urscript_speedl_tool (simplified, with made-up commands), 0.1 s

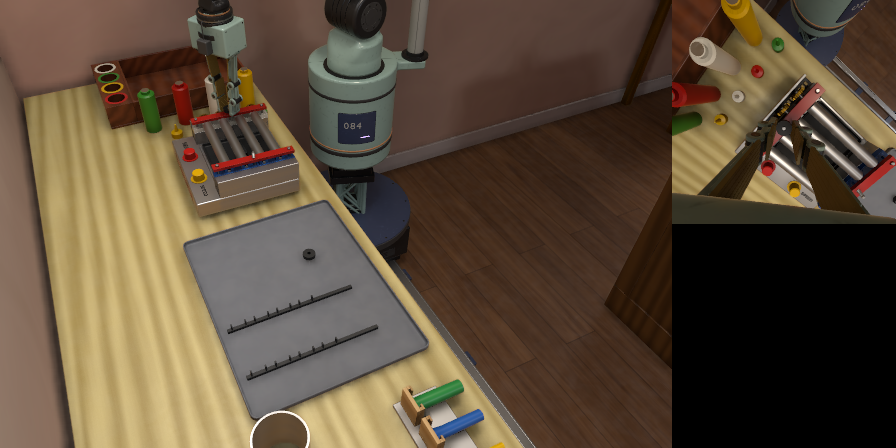R -293 830 1370, 0 100 0, 84 -1 -54, 29. Base. Camera 980, 0 68 73, 100 0 0

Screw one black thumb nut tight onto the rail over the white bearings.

speedl(in_tool([0.000, 0.000, 0.000, 0.00, 0.00, 0.00]), a=5)
rq_move(199)
set_base([0.000, 0.000, 0.00])
